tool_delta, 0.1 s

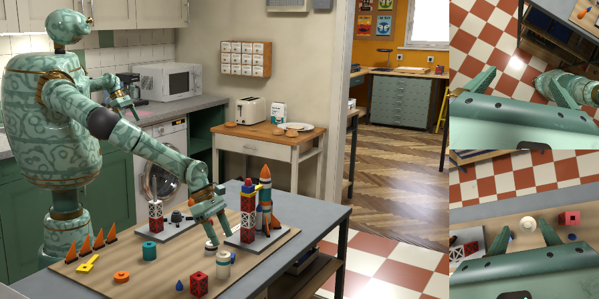R -7 629 1279, 41 87 -26, -53 0 -85, 60. L -446 488 2233, 47 87 -17, -34 0 -94, 110. Base. Camera 759, 0 27 96, 100 0 0

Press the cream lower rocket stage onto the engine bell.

R503505514497503504500 L500500500 B500500500
